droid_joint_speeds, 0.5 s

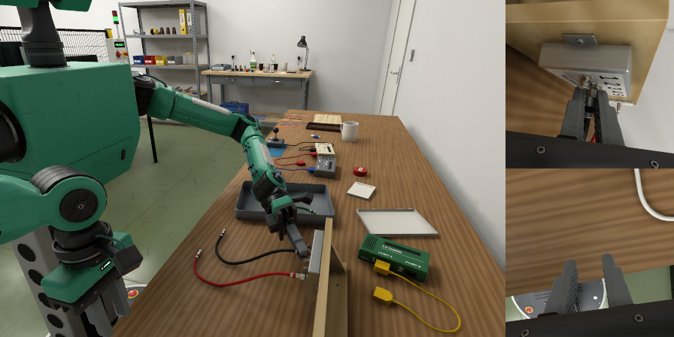R joints 116 69 -123 138 -95 76 -111, 406 -298 126, 9 0 -100, -5 -100 0, 26. L joints 62 36 -85 101 13 -15 -48, 656 -14 81, 57 -77 -28, 0 -35 94, 11. Torso joints 594. Base. Camera 694 -524 511, -26 87 -41, 96 29 0

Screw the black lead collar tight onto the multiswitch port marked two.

[0.00, 0.00, 0.00, 0.00, 0.00, 0.00, 0.00, 0.76, 0.94, -0.46, -0.73, 0.00, 1.13, -1.24, -0.92, 0.94, -0.001, 0.000, 0.000, 0.000]
